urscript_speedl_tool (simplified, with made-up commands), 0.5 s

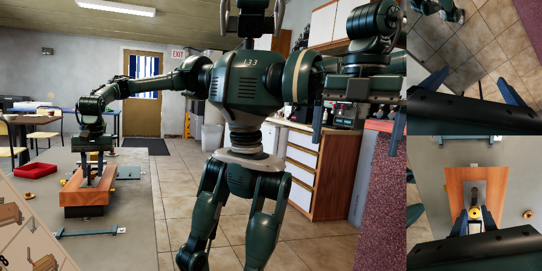R -329 268 730, 0 100 0, -90 0 -44, 31. L 277 72 438, 0 100 0, 79 0 -62, 110. Base. Camera 373, 1 17 99, 100 -7 0

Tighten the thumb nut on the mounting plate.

right: speedl(in_tool([0.000, 0.001, 0.000, 0.00, 0.00, -2.02]), a=5)
right: rq_move(182)
left: speedl(in_tool([0.000, 0.000, 0.000, 0.00, 0.00, 0.00]), a=5)
left: rq_move(0)
set_base([0.000, 0.000, 0.000])
